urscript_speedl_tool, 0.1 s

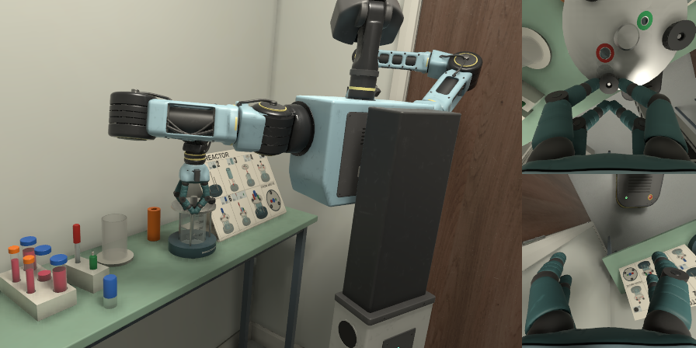R 336 136 1355, 0 100 0, -86 0 -51, 112, tips 19 -66 131, 19 66 131, -19 66 131, -19 -66 131. L -167 384 1071, 0 100 0, 94 0 34, 20, tips 19 18 130, 19 -18 130, -19 -4 131, -19 6 131. Base. Camera 546, 2 24 97, 100 -8 0

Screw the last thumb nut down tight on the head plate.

speedl(in_tool([0.000, 0.000, 0.000, 0.00, 0.00, 0.00]), a=5) # right
rq_move(0) # right
set_thumb([0.000, 0.000, 0.000]) # right
set_index([0.000, 0.000, 0.000]) # right
set_middle([0.000, 0.000, 0.000]) # right
set_ring([0.000, 0.000, 0.000]) # right
speedl(in_tool([0.000, 0.000, 0.000, 0.00, -0.02, 0.08]), a=5) # left
rq_move(248) # left
set_thumb([0.000, -0.060, -0.071]) # left
set_index([0.000, 0.059, -0.120]) # left
set_middle([0.000, 0.049, -0.130]) # left
set_ring([0.000, -0.051, -0.130]) # left
set_base([0.000, 0.000, 0.00])
